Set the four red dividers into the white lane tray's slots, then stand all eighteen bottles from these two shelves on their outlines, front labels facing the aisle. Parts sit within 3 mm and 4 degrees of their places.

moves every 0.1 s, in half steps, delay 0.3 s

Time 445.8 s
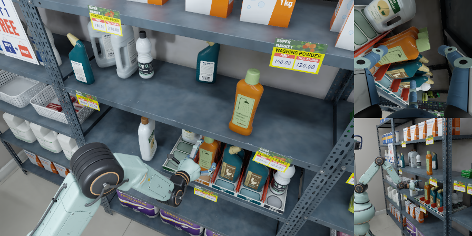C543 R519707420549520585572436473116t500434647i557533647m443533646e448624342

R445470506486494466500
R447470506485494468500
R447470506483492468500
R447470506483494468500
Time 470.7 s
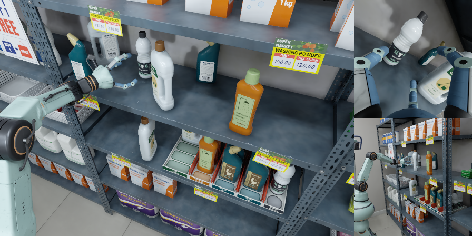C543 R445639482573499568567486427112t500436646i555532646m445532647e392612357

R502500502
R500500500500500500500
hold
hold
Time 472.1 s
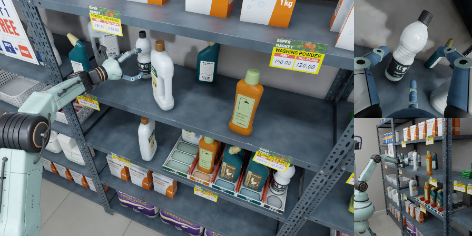C543 R452639496576500565565500424112t500436646i555532646m445532647e394621370

R527500525
R524500521
R513500511
hold
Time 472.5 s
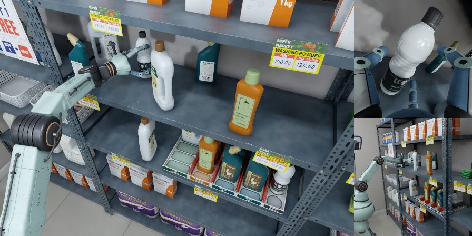C543 R460639503576500565565500424112t500436646i555532646m445532647e398628377

R500498500
hold
Rt500512500i492495500m508495500
Rt500529500i481489500m519489500
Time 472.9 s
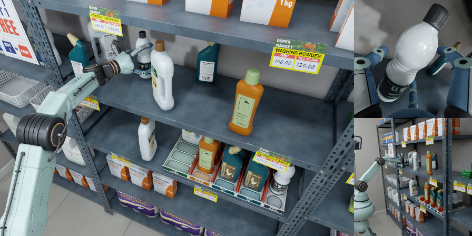C543 R462638505576500565565500424112t500436646i555532646m445532647e399631380

Rt500528500m518489500
Rt500520500
Rt500527495i488492499m512491499
Rt500530492i486489499m514488498
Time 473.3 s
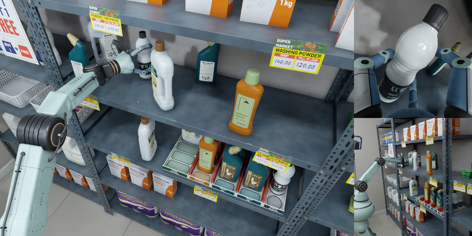C543 R462638505576499565565500424084t500453647i544526647m455526647e399631380

Rt500532491i487488499
Rt500532489i489487499m512487498
Ri490486499m511487499
Rt500531489i491486499m510486499
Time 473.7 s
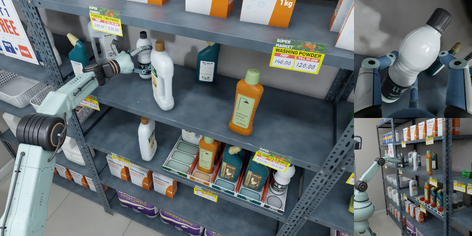C543 R462638505576499565565500424076t500459648i540529647m460528647e399631380

hold
hold
R500498500
R500494500
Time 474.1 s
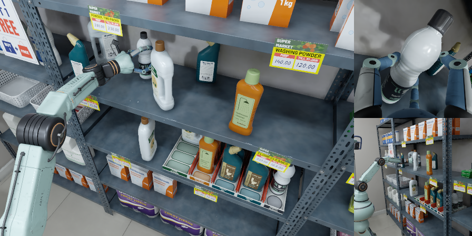C543 R462638505576499565565500424076t500463647i540530647m460530647e399631380

R498488500500500498500
R496480500498500496500
R494472499498500496500
R494472501498500496500
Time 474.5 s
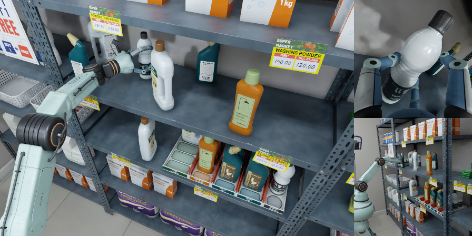C543 R462638505576500565565499424076t500464647i540531647m460531647e399631380

R496478502
hold
R500496498
hold
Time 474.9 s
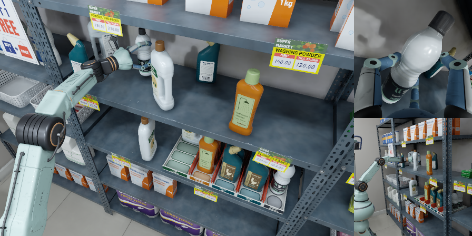C543 R461633506576498565565496424076t500464647i540532647m459531647e399631380

hold
hold
hold
hold
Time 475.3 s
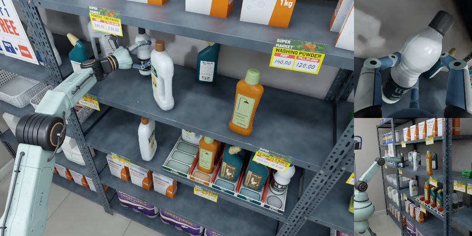C543 R461633506576498565565496424076t500464647i540532647m459531647e399631380

hold
R497496474
R494498445
R491494417
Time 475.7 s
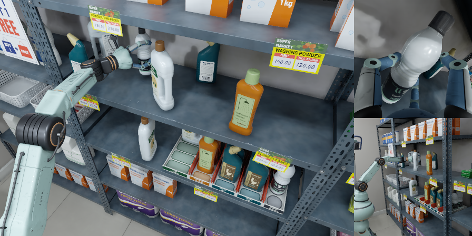C543 R461633506576498565565496424076t500464647i540532647m459531647e399631380

R491496400
R492498392500502500500
R494500393
R498500393
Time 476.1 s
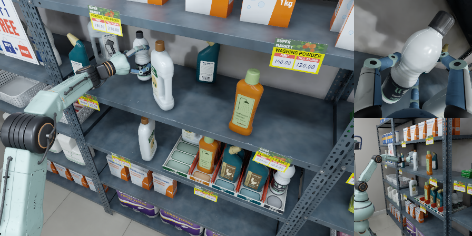C543 R460633493575498566565496425076t500464647i540532647m459531647e397622370

R502498394
R511498399
R521498402500504502500
R533500403
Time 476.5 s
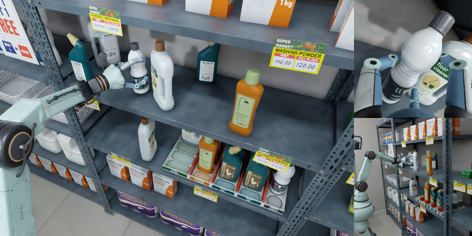C543 R458633472576497565565496424076t500464647i540532647m459531647e395609350

R541502404
R544504406500502500500
R546506414
R546512425500504500500
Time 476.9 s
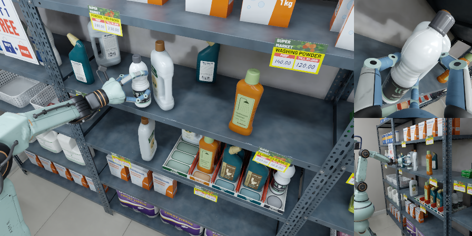C543 R463634447576498565565496424076t500464647i540532647m459531647e393603332

R550520431
R553532437
R557542442500502500500
R563550442
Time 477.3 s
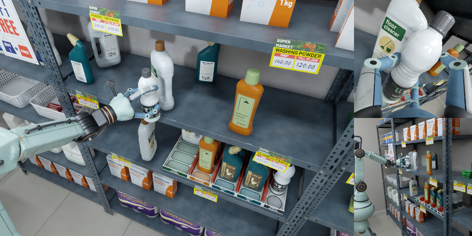C543 R473636429577498564564496423076t500464647i540532647m459531647e390601320

R567556443500504500500
R571560443
R570560445
R570560445500502500500
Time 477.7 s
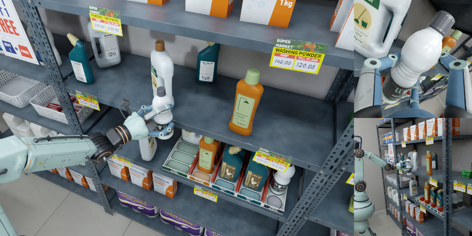C543 R486647416577498563563496423076t500464647i540532647m459531647e390601320

R570560445
R570562445
R570562445500504500500
R570560445
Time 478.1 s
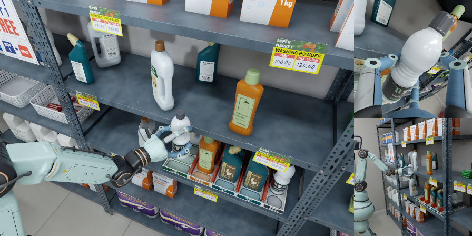C543 R500659405578498562562496422076t500464647i540532647m459531647e399602327

R570558447
R570558447500502500500
R570562445500504500500
R568560445
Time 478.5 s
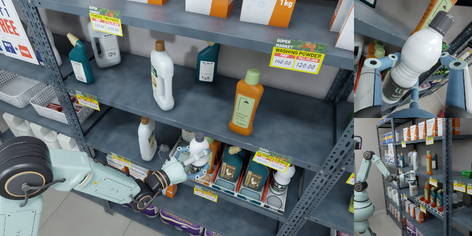C543 R517675392579498561561496421076t500464647i540532647m459531647e416608332

R568560445
R570560445500502500500
R570560445
R570560445500502500500
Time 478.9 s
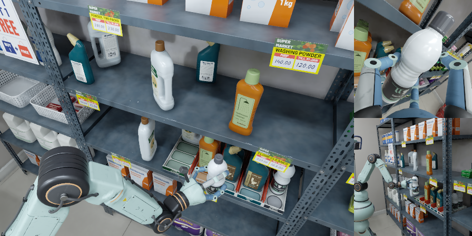C543 R531687382580498560560496420076t500464647i540532647m459531647e434616333

R568560447
R568560447500502500500
R568560447500504500500
R566556449
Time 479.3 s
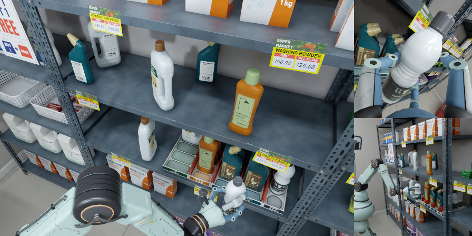C543 R549702368580498560560496420076t500464647i540532647m459531647e451629329

R562552452
R548540463
R531526475
R513510487500502500500
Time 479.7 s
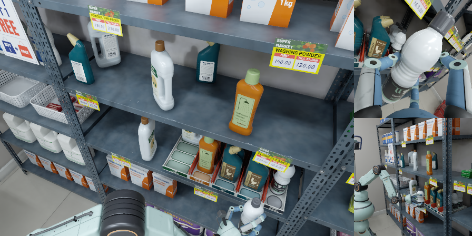C543 R564716356581498559559496419076t500464647i540532647m459531647e464644322

R502500496
hold
hold
hold
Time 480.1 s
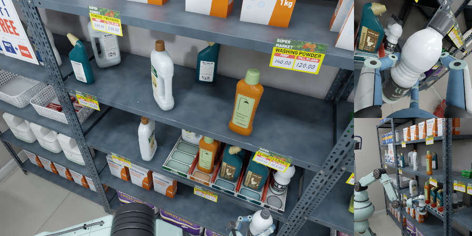C543 R571721351581498558558496419076t500464647i539532647m459531647e470652319

hold
R500496502
hold
R498498502
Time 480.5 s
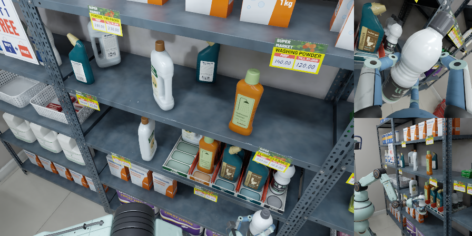C543 R571721351581498558558496419076t500464647i539532647m459531647e469652319

hold
hold
B500499500
B504495500
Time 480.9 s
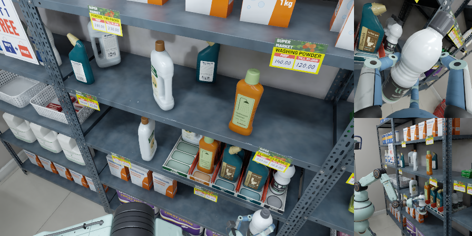C543 R570721352581498558558496419076t500464647i539532647m459531647e469652319

B509487499
B515479499
B518475499
B518475498
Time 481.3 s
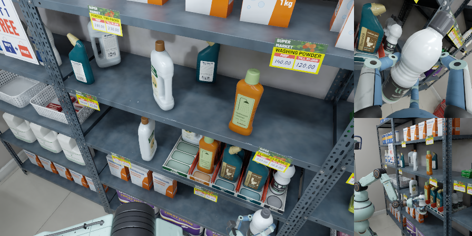C543 R571721352582498558558496418076t500464647i539532647m459531647e470652319

B515478498
B510486499
B504495500
hold
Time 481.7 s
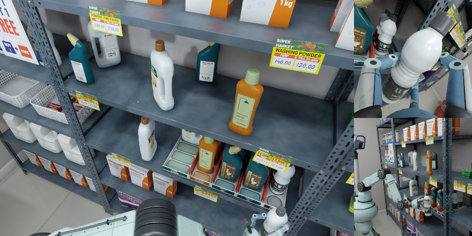C543 R586722354582498557557496418076t500464647i539532647m459531647e482652321

R494492499
hold
hold
hold
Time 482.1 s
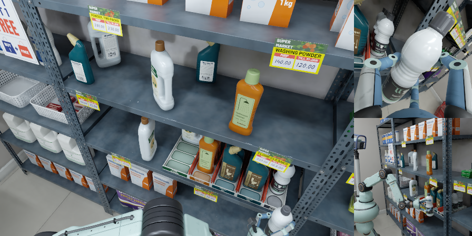C543 R588721354582498557557496418076t500464647i539532647m459531647e487652322

hold
R500496502
R506498519
R512498538
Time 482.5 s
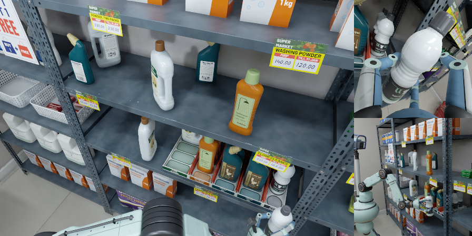C543 R588721354582498557557496418076t500464647i539532647m459531647e487652322

R520498560
R526496577
R529498586
R531498586
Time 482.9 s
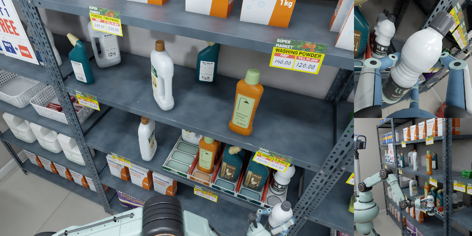C543 R590721360582498557557496418076t500464647i540532647m459531647e487653324

R531498580498500500500
R530498574
R529498564
R528502555
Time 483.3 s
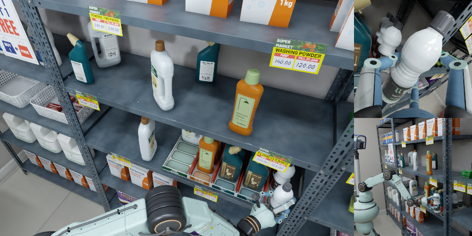C543 R597721378582498558557496418076t500464647i539532647m459531647e488658334

R522510541
R513516526
R505510513
hold
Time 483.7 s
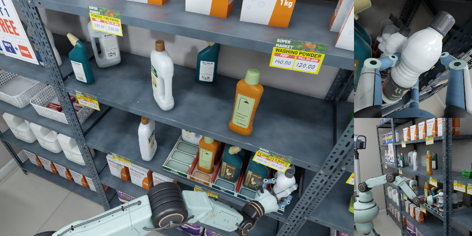C543 R603721391582498558557495418076t500464647i539532647m459531647e489665341

hold
hold
R500498498
hold
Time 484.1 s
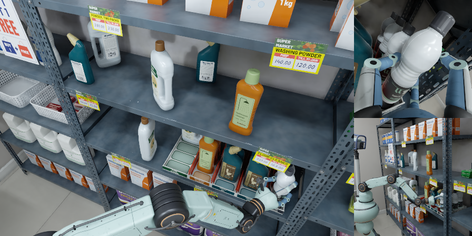C543 R605724395582498557557495418076t500464647i539532647m459531647e489669343

hold
hold
R500506500
R502514500500502500500
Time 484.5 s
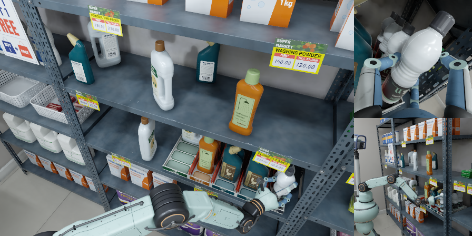C543 R605724394582498557557495418076t500464647i539532647m459531647e489669343

R502518500
R502518500
R502520500
R502518500502500498500
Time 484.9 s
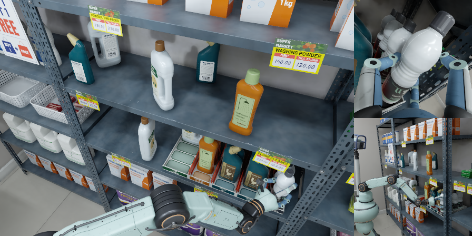C543 R606726394582498557557495418076t500464647i539532647m459531647e490671343

R500516500
R498516500
R500506500
hold
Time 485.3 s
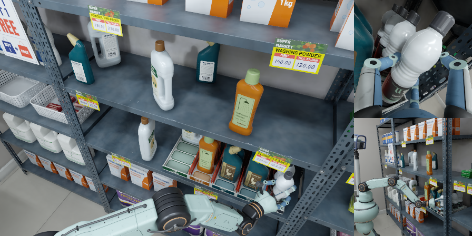C543 R606731395582497557557495418076t500464647i539532647m459531647e491676343

hold
hold
hold
Rt500489500i510506500m490506500
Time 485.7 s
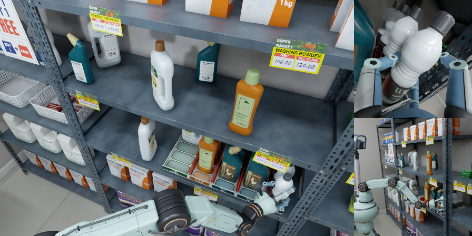C543 R606733395582497557557495418076t500464647i539532647m459531647e491678344

Rt500474499i512507501
Rt500471499i516509499m487508500
R498506500t500473497i514507499m489506500
Rt500496499i511503499m491502500
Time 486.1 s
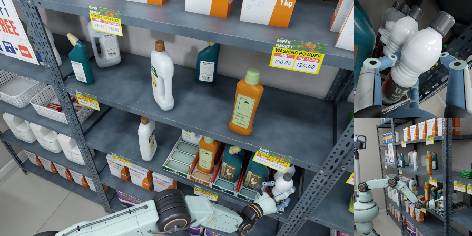C543 R606733395582497557557495418078t500463647i540533647m458532648e491678344

Rt500507500i509499500m491500500
Rt500512501i509498500m490500499
Ri508499499m491501499
Rt500504500i506500499m492502499
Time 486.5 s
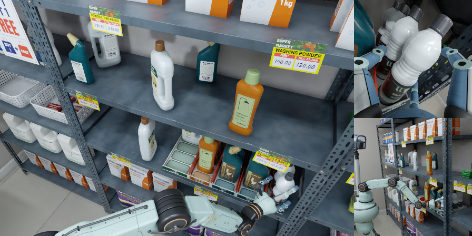C543 R606733395582497557557495418122t500435646i559541647m443539648e491678344

Rt500503500m495501499
hold
Rt500502500i501500500
R500500498
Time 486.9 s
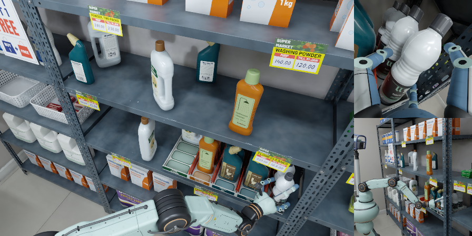C543 R606733395582497557557495418126t500445646i568540647m432540647e491678344

R505500494500500504500t500501499
R509500491501500506500
R511500491503500506500t500501500
R509502495503500506500
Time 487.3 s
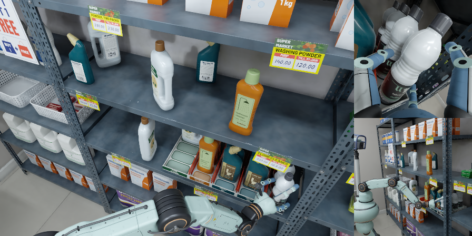C543 R606733394582498557557495418126t500447646i569540646m431540647e491678344

hold
R502500498
hold
R500500500
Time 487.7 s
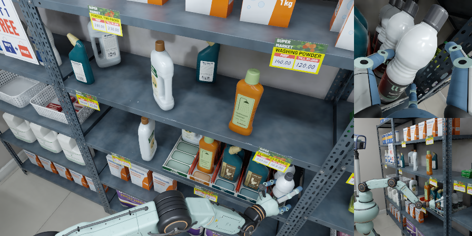C543 R608733393582501557557500418125t500448646i569540646m431540646e492678342

Rt500486500i495497500m504497500
Rm505497500
Rt500489500i494497500m505497500
Ri493496500m506497500
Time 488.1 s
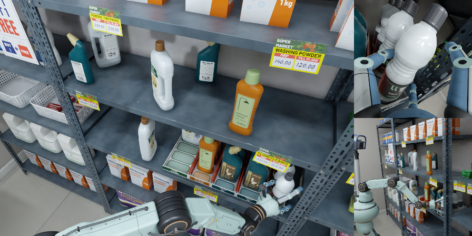C543 R608733392582501557557500418125t500448646i569540646m431540647e492678342

Ri493496500m507496500
Rm507496500
Rm504498500
hold
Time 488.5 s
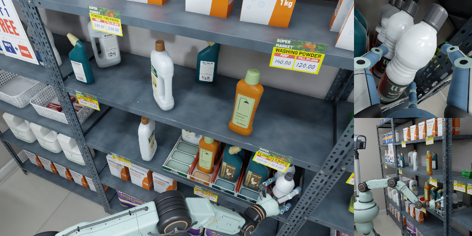C543 R608733393582501557557500418122t500435646i561535647m438536647e492678342

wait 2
Rt500508500i491495500m508495500
Rt500530501i480488501m520489501
Rt500530500i481489500m519489500
Rt500523500i486492500m514492500
Rt500527495i489493499m512491498
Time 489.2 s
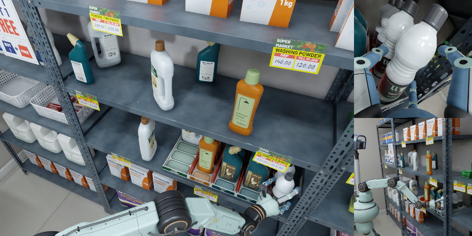C543 R608733393582501557557500418112t500436646i556532647m444532647e492678342

Rt500530493i487489498m515487497
Rt500531491m513488497
Rt500532490i490487498m512487498
Rt500532489m510487498
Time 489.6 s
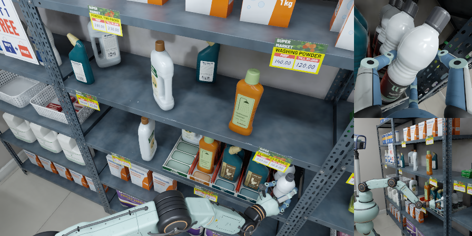C543 R608733393582500557557500418079t500456649i541527647m459527647e492678342

Ri491486498
hold
hold
R502494498
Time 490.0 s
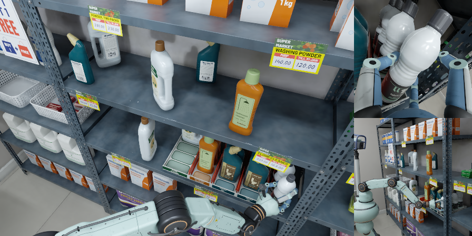C543 R608733393582500557557500418076t500461648i540530647m460528647e492678342

R502488498
hold
hold
hold
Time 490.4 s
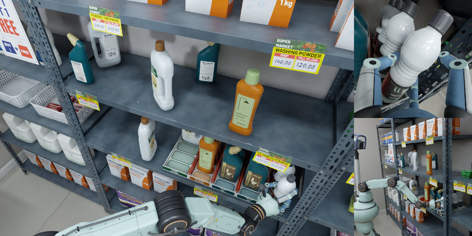C543 R608733393582501557557500418076t500462648i540530647m460529647e491678342

hold
hold
hold
hold
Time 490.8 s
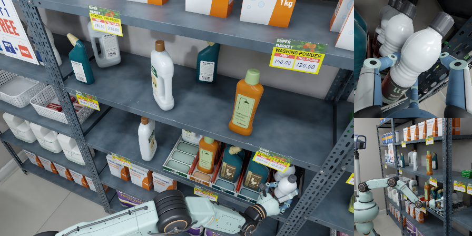C543 R608732393582501557557500418075t500463648i539532647m460529647e491677342

R498496500
R498496502498498496500
R496496504497498494500
R493498505497498494500
